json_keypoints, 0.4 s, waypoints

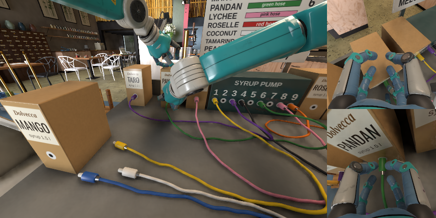R 596 -108 67, 83 1 -56, -55 -14 -82, 29, tips 0 -18 123, 18 0 123, 0 25 123, -24 0 123. L 656 -125 200, 52 -63 -58, -30 -76 57, 31, tips 0 20 123, 20 0 123, 0 -25 124, -24 0 125. Base. Head -9 28. Camera 168 -14 245, 88 -14 -46, -15 -99 0
{"right": {"points": [496.4, -109.3, 133.4, 609.7, -104.4, 87.1, 582.6, -111.2, 46.4], "thumb": [0.0, -17.9, 122.8], "index": [18.2, 0.0, 122.7], "middle": [0.0, 24.8, 123.1], "ring": [-23.9, 0.0, 123.1]}, "left": {"points": [594.1, -48.5, 269.2, 648.4, -144.2, 214.7, 663.6, -104.9, 185.2], "thumb": [0.0, 19.7, 123.4], "index": [19.8, 0.0, 123.3], "middle": [0.0, -25.1, 124.5], "ring": [-23.6, 0.0, 124.6]}, "base": [0.0, 0.0, 0.000], "head": [-0.154, 0.481]}

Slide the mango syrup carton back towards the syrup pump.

{"right": {"points": [467.4, -98.4, 154.7, 579.5, -94.0, 106.6, 554.8, -100.1, 69.5], "thumb": [0.0, -18.8, 123.4], "index": [18.8, 0.0, 122.9], "middle": [0.0, 19.2, 123.0], "ring": [-19.9, 0.0, 123.3]}, "left": {"points": [593.9, -48.4, 296.7, 648.9, -142.6, 241.3, 662.9, -106.6, 214.1], "thumb": [0.0, 19.5, 123.6], "index": [20.1, 0.0, 123.4], "middle": [0.0, -20.1, 123.5], "ring": [-20.4, 0.0, 123.7]}, "head": [-0.152, 0.481]}
